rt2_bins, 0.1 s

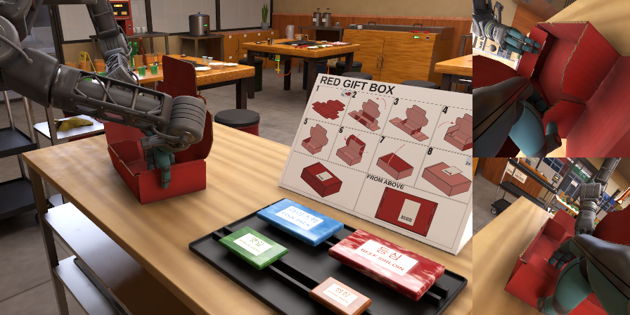R 198 -366 878, -6 20 -98, -25 94 21, 60, tips 15 17 124, 24 92 125, 6 92 125, -10 40 66. L 220 -121 864, 49 7 -87, -14 99 0, 0, tips 19 -36 106, 19 -50 107, 6 -45 63, -10 -43 56. Base. Camera 156 -1242 1262, 23 90 -37, 97 -25 -1

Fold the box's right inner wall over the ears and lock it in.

0 128 126 126 128 128 128 116 128 128 128 128 128 128 128 128 128 128 128 128 128 128 128 128 128 128 255 128 128 128 128 128 128 128 128 128 128 128 128 128 128 128
